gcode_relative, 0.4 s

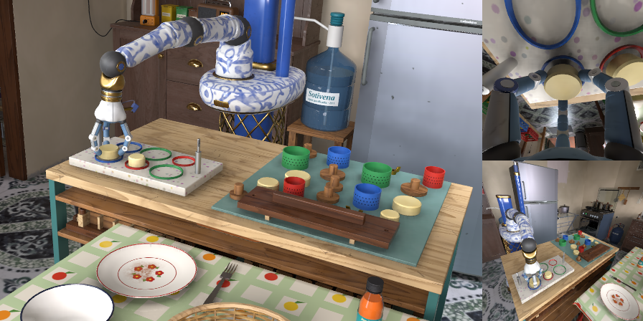R 733 -72 57, 8 -3 -100, 69 72 3, 55, tips 0 -36 146, 32 17 146, -30 18 146. Base. Camera 2038 946 698, -85 -38 -38, -43 90 6

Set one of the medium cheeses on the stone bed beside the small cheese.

G91 G1 X0.1 Y0.0 Z-3.5 A-0.2 B0.2 C0.0 S40.8
M100 (thumb) 0.0 -4.9 1.2
M100 (index) 6.4 3.7 2.0
M100 (middle) -5.2 3.1 1.6
